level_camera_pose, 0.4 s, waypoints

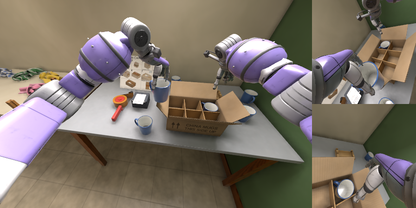R 358 297 505, 3 100 -5, 82 0 57, 67, tips 15 -9 124, 15 103 125, 6 44 74, -10 40 66. L 21 243 426, 0 100 -1, -66 -1 -75, 56, tips 17 3 126, 15 -92 126, 6 -45 63, -10 -43 56. Base. Head 7 41. Camera 1341, 0 66 75, 100 0 0
R590574376503600495582500557067t500500500i500500500m500500500r500500500 L505561357500600499434499425056t500500500i500500500m500500500r500500500 B500500500 E500500

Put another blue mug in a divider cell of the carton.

R590574376503600495582500557068m500500499r500500499 L525568358500600499421499438041t500464500i503537497
